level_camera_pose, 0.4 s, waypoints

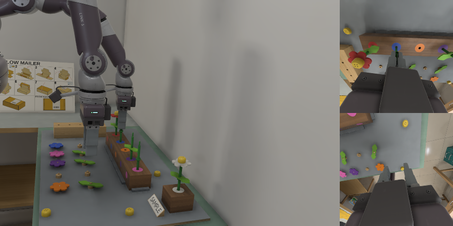R -178 308 771, 0 100 0, 35 0 -94, 40. L -152 363 1169, 0 100 0, 22 0 -98, 7. Base. Camera 491, 2 25 97, 100 -10 0
R456577443500600500535500406040 L462591542500600500522500402007 B500500500

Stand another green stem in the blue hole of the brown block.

L462593542500600500522500402000
